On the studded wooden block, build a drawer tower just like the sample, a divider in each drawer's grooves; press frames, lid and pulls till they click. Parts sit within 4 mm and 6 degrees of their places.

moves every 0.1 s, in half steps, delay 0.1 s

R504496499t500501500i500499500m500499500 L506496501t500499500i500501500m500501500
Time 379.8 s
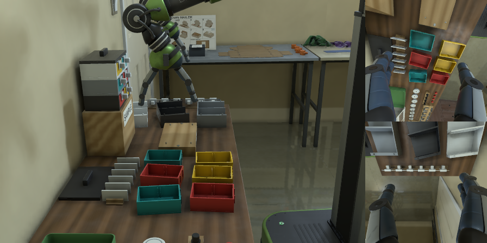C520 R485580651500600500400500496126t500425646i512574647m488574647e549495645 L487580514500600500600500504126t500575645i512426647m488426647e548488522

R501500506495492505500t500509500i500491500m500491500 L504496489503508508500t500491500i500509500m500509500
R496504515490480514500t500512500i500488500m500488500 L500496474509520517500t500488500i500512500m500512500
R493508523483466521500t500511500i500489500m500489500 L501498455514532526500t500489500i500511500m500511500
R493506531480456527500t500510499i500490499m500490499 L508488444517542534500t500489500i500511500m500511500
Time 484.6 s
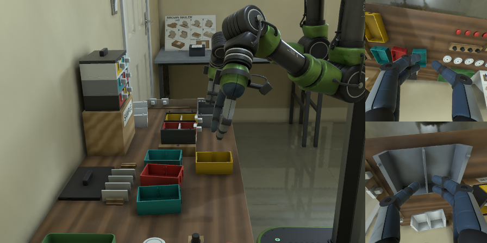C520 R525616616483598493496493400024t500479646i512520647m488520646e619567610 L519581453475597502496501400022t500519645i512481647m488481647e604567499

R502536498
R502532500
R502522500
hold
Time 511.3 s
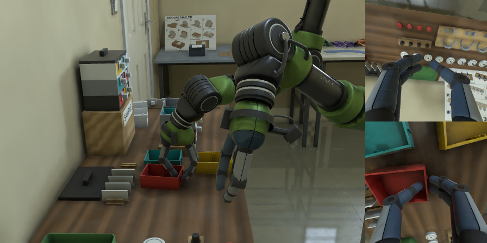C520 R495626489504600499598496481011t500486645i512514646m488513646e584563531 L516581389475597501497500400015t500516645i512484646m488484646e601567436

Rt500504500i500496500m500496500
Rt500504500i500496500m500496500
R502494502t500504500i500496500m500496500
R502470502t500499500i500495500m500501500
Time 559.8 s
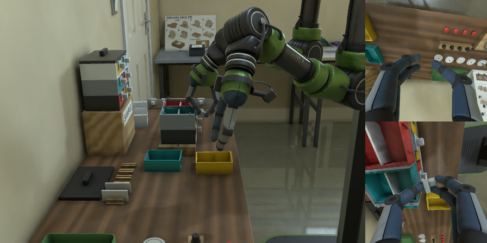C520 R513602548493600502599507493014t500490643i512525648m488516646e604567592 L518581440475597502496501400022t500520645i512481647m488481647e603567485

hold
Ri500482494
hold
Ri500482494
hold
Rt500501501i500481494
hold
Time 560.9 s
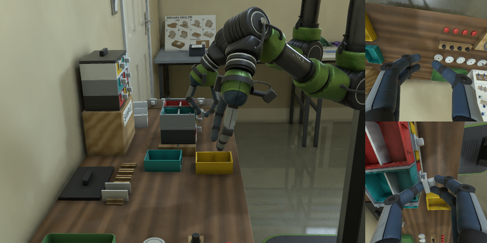C520 R513602548493600502599507493014t500489644i512525647m488515646e604567592 L518581440475597502496501400022t500520645i512481647m488481647e603567485

hold
Ri500480493
hold
Rt500502499i500479493
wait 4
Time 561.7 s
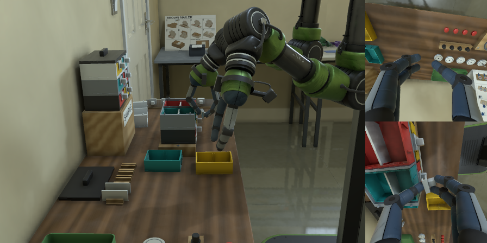C520 R513602548493600502599507493014t500489643i512524647m488515646e604567592 L518581440475597502496501400022t500520645i512481647m488481647e603567485

Rt500503499i500478492
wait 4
Ri500477492
hold
hold
Rt500504500
hold
Rt500504499i500477491
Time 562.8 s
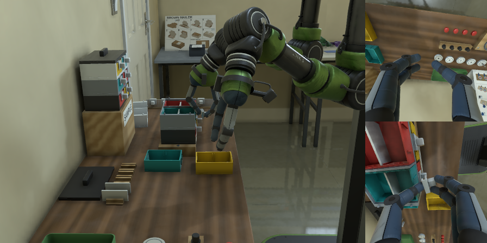C520 R513602548493600502599507493013t500489643i512524647m488515646e604567592 L518581440475597502496501400022t500520645i512481647m488481647e603567485

Ri500476491
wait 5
Ri500475491
hold
Rt500505498i500475490
hold
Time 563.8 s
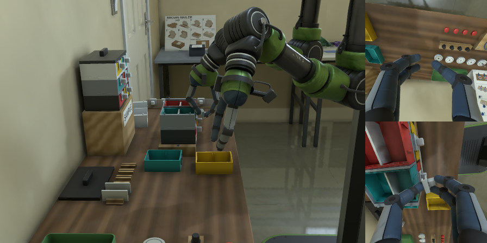C520 R513602548493600502599507493013t500489643i512524647m488515646e604567592 L518581440475597502496501400022t500520645i512481647m488481647e603567485

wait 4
Ri500474490
Rt500497502i500489497m500496501
Rt500495502i500496498
Ri500497499m500495500
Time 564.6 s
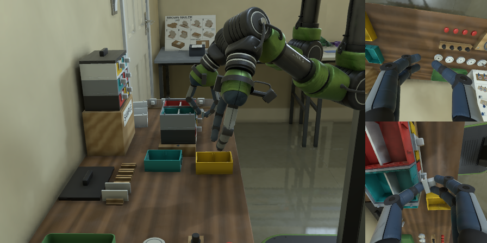C520 R513602548493600502599507493013t500489643i512524647m488515646e604567592 L518581440475597502496501400022t500520645i512481647m488481647e603567485

Rt500500501i500493498m500498498
Rt500505498i500488497m500494497
Rt500509496i500484495m500491495
R498502502m500490496
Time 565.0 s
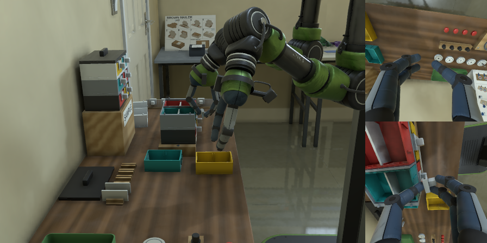C520 R513602548493600502599507493013t500489644i512526647m488514647e604567592 L518581440475597502496501400022t500520645i512481647m488481647e603567485

R502498502
R504490501
R502478502
R502466502
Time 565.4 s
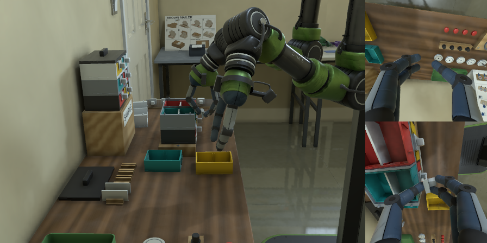C520 R513602548494600502600507493012t500490643i512525647m488513646e604567592 L517581440475597502496501400022t500520645i512481647m488481647e603567485

R502460502
R498462500500504498500
R488474502499512492500
R474486502498522488500
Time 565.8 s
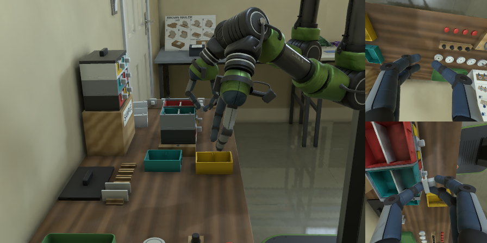C520 R513597548494600502600506492013t500489643i512525647m488512646e603567591 L517581440475597502496501400022t500520645i512481647m488481647e603567485

R466496503497528482500
R466498503500528484500t500510496i500486496m500493497
hold
R490498502499510494500
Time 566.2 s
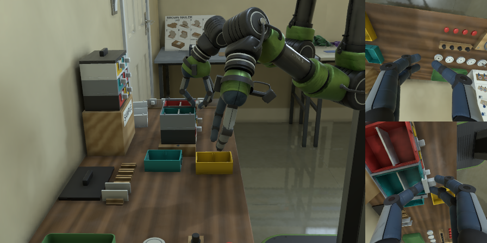C520 R509595548502600501598498480013t500489643i512525647m488512646e595565586 L517581440475597502496501400022t500520645i512481647m488481647e603567485

hold
hold
R502498502500500500500
hold
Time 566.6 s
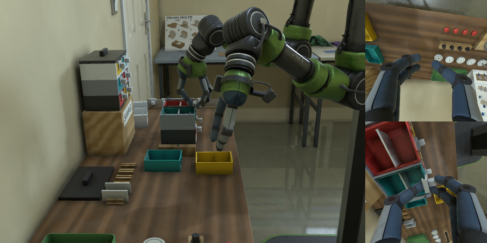C520 R507595548505600501597496475013t500489643i512525647m488512646e593565585 L517581440475597502496501400022t500520645i512481647m488481647e603567485

R502500500504498499500
R502502498510496500500
R504502497516494502500
R503504495520492501500
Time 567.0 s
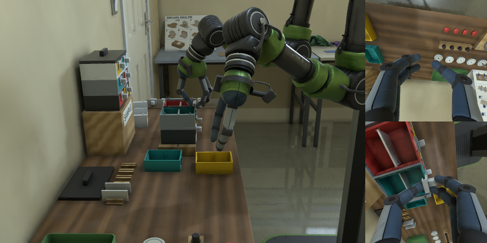C520 R507595548505600503597496476013t500489643i512525647m488512646e592565585 L517581440475597502496501400022t500520645i512481647m488481647e603567485

R504506497520492501500
R504510497514494500500
R502512500
R500508498
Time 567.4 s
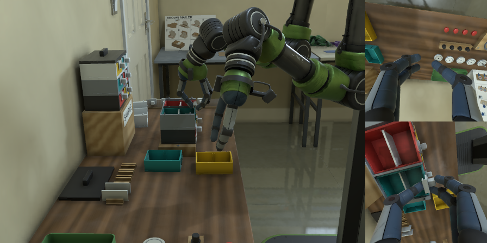C520 R507596548504599513598498480013t500489643i512525647m488512646e591564583 L517581439475597502496501400022t500520645i512481647m488481647e603567485

R500506498496500501500
R500504502480500501500
R503504508472500502500
R504504510474500502500
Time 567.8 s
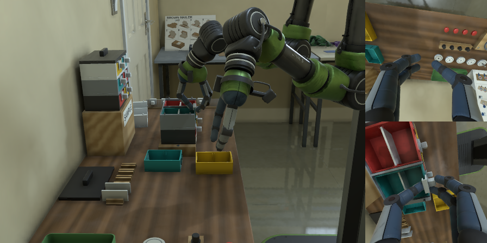C520 R507598547504599512598498480013t500489643i512525647m488512646e592564583 L517581439475597502496501400022t500520645i512481647m488481647e603567485

R503504508
hold
hold
hold
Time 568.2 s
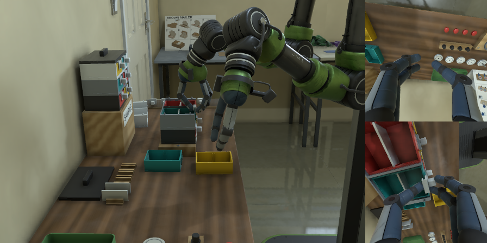C520 R507599548503600501598497480013t500489643i512525647m488512646e594565586 L517581440475597502496501400022t500520645i512481647m488481647e603567485

R500502502
R500506502
R500510502
R500514502
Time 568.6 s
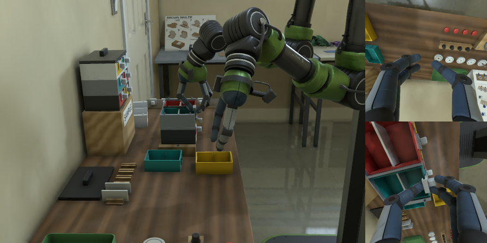C520 R507599548503600500598497480013t500489643i512525647m488512646e595565586 L517581440475597502496501400022t500520645i512481647m488481647e603567485

R500516502
R500516502
R502512502
hold
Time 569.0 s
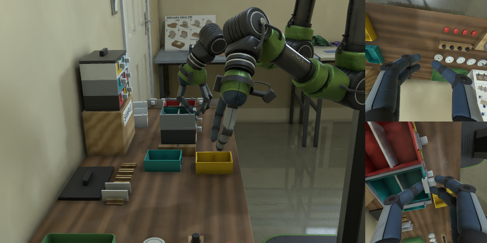C520 R507602548503600500598497480013t500489643i512525647m488512646e595565587 L517581440475597502496501400022t500520645i512481647m488481647e603567485

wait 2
Rt500505498i500493499m500497499
Rt500501500i500499500m500500501
Rt500498500i500501500m500501500
Rt500497500i500503500m500503500
Rt500496500i500503500m500504500
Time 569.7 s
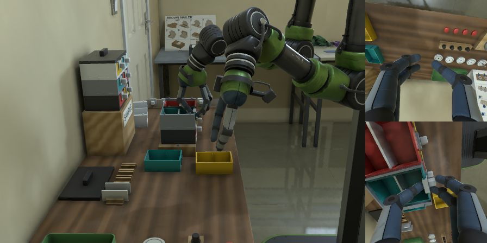C520 R507602548503600500598497480016t500487644i512527647m488514647e595565587 L517581440475597502496501400022t500520645i512481647m488481647e603567485

Rt500489501i500507500m500512500
Rt500486501i500507499m500513500
Rt500488501i500503499
Rt500493501i500498500
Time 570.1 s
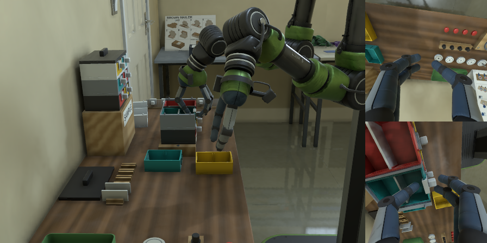C520 R507603548503600500598497480036t500475645i512533647m488525647e595565587 L517581440475597502496501400022t500520645i512481647m488481647e603567485

Ri500495500
Ri500496500
hold
hold
hold
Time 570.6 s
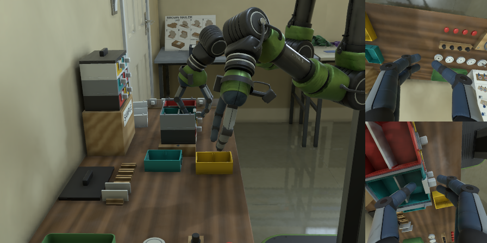C520 R507602548503600500598497480041t500471645i512529647m488528647e595565587 L517581440475597502496501400022t500520645i512481647m488481647e603567485

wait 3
R500498500
R500496500
hold
R502496502
R502496502
R502490502
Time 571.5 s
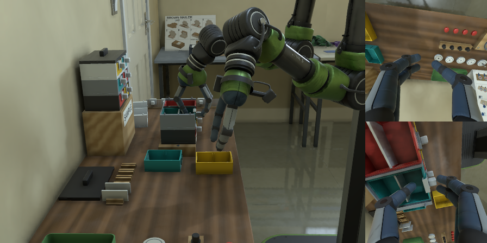C520 R507602548503600500598497480041t500471645i512529647m488528647e595565587 L517581440475597502496501400022t500520645i512481647m488481647e603567485

R502480502
R514472500501494506500
R534468499500484514500
R546474499501480518500
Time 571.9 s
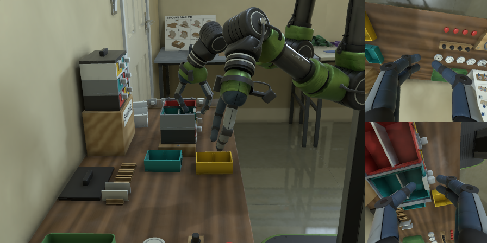C520 R508599548502600501598498482040t500471645i512529647m488528647e595565587 L517581440475597502496501400022t500520645i512481647m488481647e603567485

R546484499
R535496501
R520508501500496502500
R508518501
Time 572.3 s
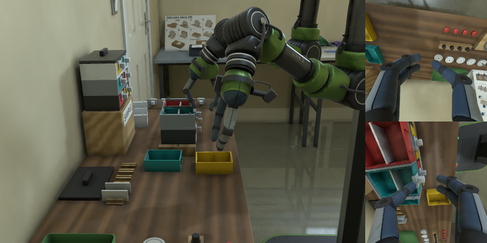C520 R514597548495600501599505489040t500471645i512529647m488528647e603567591 L518581440475597502496501400022t500520645i512481647m488481647e603567485

R500522500
R498524500
R500530500t500498501
R500532502
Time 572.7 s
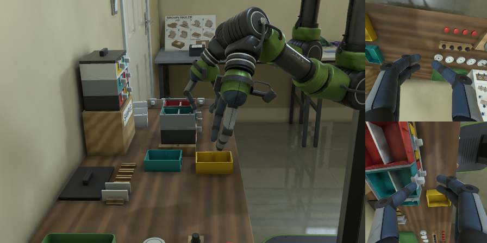C520 R514599548493600501599507490039t500473644i512529647m488528647e604567591 L518581440475597502496501400022t500520645i512481647m488481647e603567485

R502530502t500496502
R502530502t500495502
Rt500494503
Rt500493503
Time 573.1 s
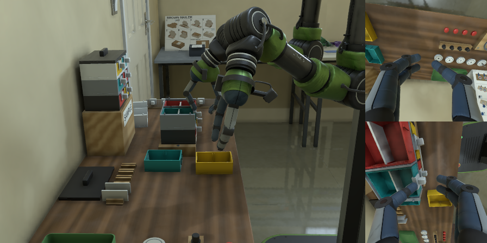C520 R513599547491600501599509490037t500474643i512529647m488528647e604567592 L518581440475597502496501400022t500520645i512481647m488481647e603567485

Rt500492504
Rt500491504
R504512501t500497502i500498500m500498500
R503484504501502492500t500505500i500493499m500493499
R503458520501510492500t500513497i500487497m500488497
R502440552499526496500t500518494i500486496m500486496
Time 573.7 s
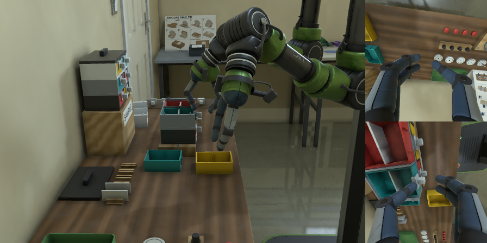C520 R514598548493600501599507489032t500475644i512525646m488524646e604567592 L518581440475597502496501400022t500520645i512481647m488481647e603567485

R505438584498538500500t500495502i500503501m500504501
R507460612500548502500t500488504
R509484626500550502500
R508504630502552502500i500504501
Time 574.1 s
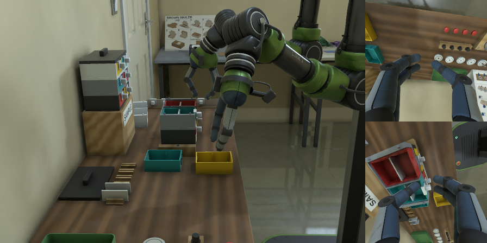C520 R514590560493600502595507470031t500476645i512523646m488524646e604567592 L517581439475597502496501400022t500520645i512481647m488481647e603567485

R506514633502552502500
R506522633502552502500
R506526631502552502500
R506530631505552503500
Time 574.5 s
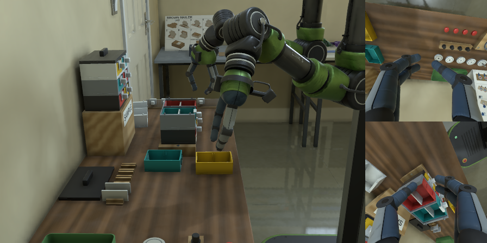C520 R514592581494600504583507444036t500473646i512526647m488526646e609567595 L517581440475597502496501400022t500520645i512481647m488481647e603567485

R506532631505552503500
R506534631505552503500
R506536631504552501500
R506538629504552501500
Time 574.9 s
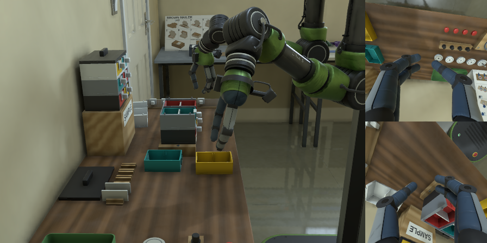C520 R515597602494600507564509423036t500473646i512526647m488526646e612567596 L517581440475597502496501400022t500520645i512481647m488481647e603567485

R506536629504552501500
R506536629504552501500
R506536631504552501500
R506536629504550501500
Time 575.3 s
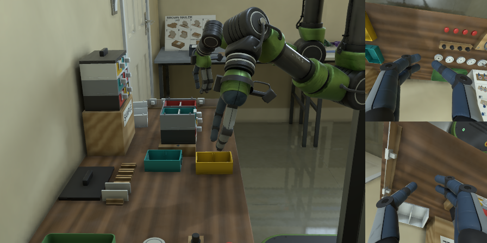C520 R516603622496599509539510409036t500473646i512526647m488526646e610567595 L517581440475597502496501400022t500520645i512481647m488481647e603567485

R506540629504550501500
R505546625506550501500
R505554611506548501500
R503562587506544501500
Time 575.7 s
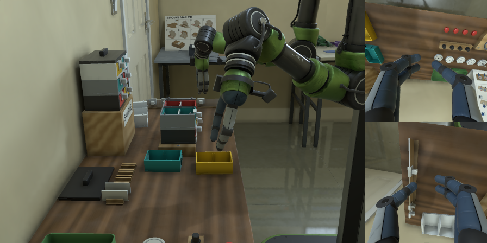C520 R517610642498599512513512402036t500473646i512526647m488526646e604567597 L517581440475597502496501400022t500520645i512481647m488481647e603567485

R501556557504534501500
R503538530
R502518514502510500500
hold
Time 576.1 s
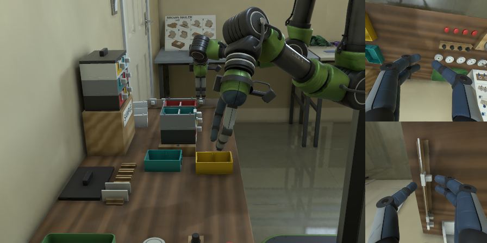C520 R517618652500599514495514401036t500473646i512526647m488526646e598566599 L517581440475597502496501400022t500520645i512481647m488481647e603567485

hold
hold
hold
R500510500
R498520502
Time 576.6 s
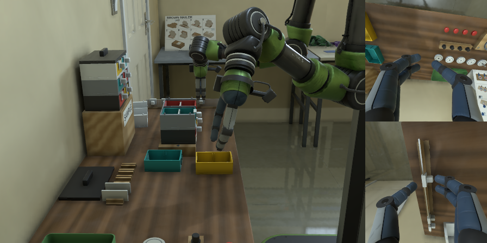C520 R517619652501599514494514401036t500473646i512526647m488526646e597566600 L517581440475597502496501400022t500520645i512481647m488481647e603567485

R498530502
R500530502
R502524500
hold
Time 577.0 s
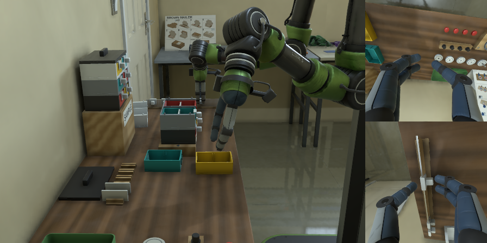C520 R517623652501599514494514401036t500473646i512526647m488526646e597566600 L517581440475597502496501400022t500520645i512481647m488481647e603567485

hold
hold
hold
R502500500t500505500i500496500m500496500
R502502500t500506500i500495500m500495500
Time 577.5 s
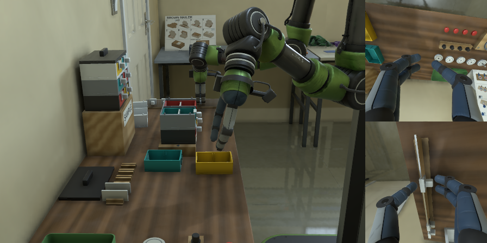C520 R517624652501599514494514401036t500473646i512526647m488526646e597566600 L517581440475597502496501400022t500520645i512481647m488481647e603567485

Rt500506500i500495500
Rt500506500i500495500m500495500
Rt500506500i500495500m500495500
Rt500506500i500498500
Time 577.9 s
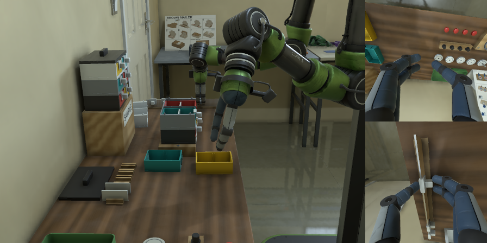C520 R517625652501599514494514401023t500480646i512520647m488520646e597566600 L517581440475597502496501400022t500520645i512481647m488481647e603567485

Rt500500499i500500499m500495500
Rt500505498i500496498m500498499
Rt500510496i500491497m500494498
R502494500t500514495i500489497m500492497
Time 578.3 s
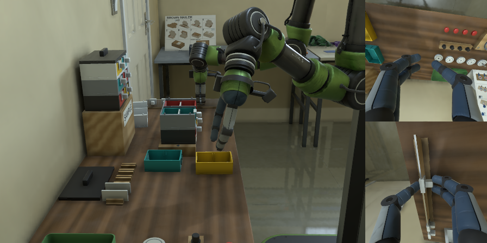C520 R517625652501599514494514401020t500481646i512520646m488518647e597566600 L517581440475597502496501400022t500520645i512481647m488481647e603567485

R502468498500496502500t500511496i500491498m500494498
R501436492498488502500m500494498
R499410466498470500500t500511496i500491497
R498400436498450500500i500489496
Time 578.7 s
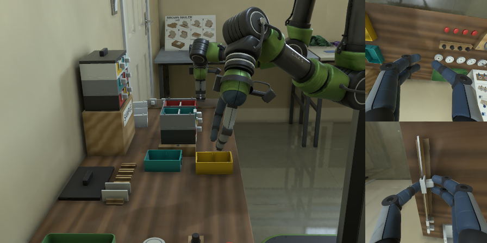C520 R516619652500599514498514401017t500484645i512520647m488515646e598566599 L517581440475597502496501400022t500520645i512481647m488481647e603567485

R497408401498436498500i500486495
R494420382498430498500t500510496i500484495m500497499
R493436365496428499500t500511496m500496499
R492448358496426499500
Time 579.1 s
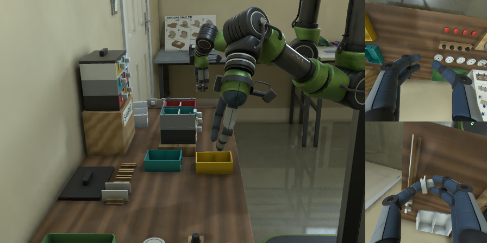C520 R515605637496599512530513406015t500485644i512521647m488514645e605567596 L517581440475597502496501400022t500520645i512481647m488481647e603567485

R491454354496426499500
R491458354496426499500i500483494
R491460352496426499500
R491462352496426499500
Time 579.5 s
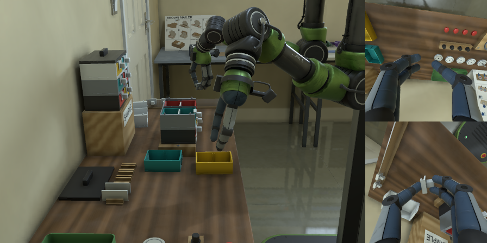C520 R514598614493599509565511425015t500485645i512521647m488514645e612567595 L517581440475597502496501400022t500520645i512481647m488481647e603567485

R491464350496426499500
R491470350495426497500
R489478350497426496500
R489488354497428496500
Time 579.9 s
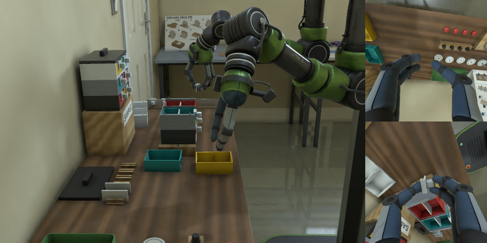C520 R512592587492600504592509461015t500485645i512521647m488514645e612567596 L517581440475597502496501400022t500520645i512481647m488481647e603567485

R491508374498436498500
R493524402496446499500
R498526438498464498500
hold
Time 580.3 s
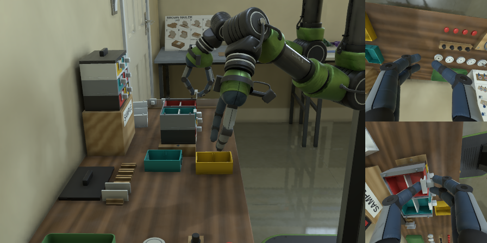C520 R510593571493600502599508489015t500485645i512521647m488514645e609567595 L517581440475597502496501400022t500520645i512481647m488481647e603567485

hold
hold
hold
R500500502498500500500
hold
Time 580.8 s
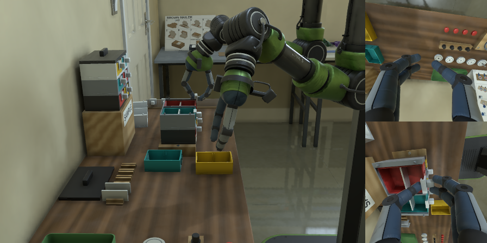C520 R510595568493600501600507494015t500485645i512521647m488514645e609567595 L517581440475597502496501400022t500520645i512481647m488481647e603567485

hold
R502500502493502497500
R500500502489506494500
R499502504485508492500
